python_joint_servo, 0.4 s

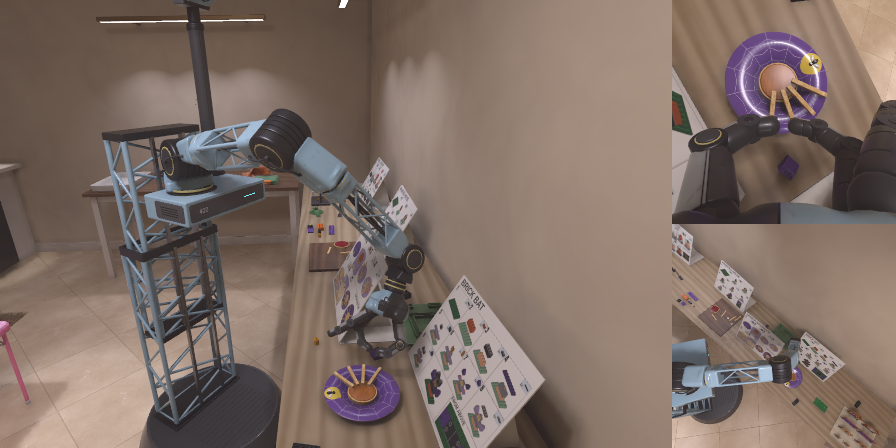R joints 15 75 36 85 103 -69 53, 756 -28 87, -9 -51 -86, -99 -6 14, 9, tips 0 -17 158, 30 122 159, 0 15 160, -30 125 157. Torso joints 720. Base. Camera 1153 -839 792, -50 80 -34, 85 53 -2
arm.servo_j([0.259, 1.305, 0.631, 1.484, 1.799, -1.207, 0.924])
arm.gripper.move(0.009)
arm.move_thumb(0.000, -0.017, 0.158)
arm.move_index(0.030, 0.122, 0.159)
arm.move_middle(0.000, 0.015, 0.160)
arm.move_ring(-0.030, 0.125, 0.157)
torso.move(0.720)
base.move(0.000, 0.000, 0.000)

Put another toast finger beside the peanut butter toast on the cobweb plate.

arm.servo_j([0.269, 1.111, 0.676, 1.717, 1.782, -1.218, 0.947])
arm.move_index(0.030, 0.125, 0.156)
arm.move_ring(-0.030, 0.124, 0.158)
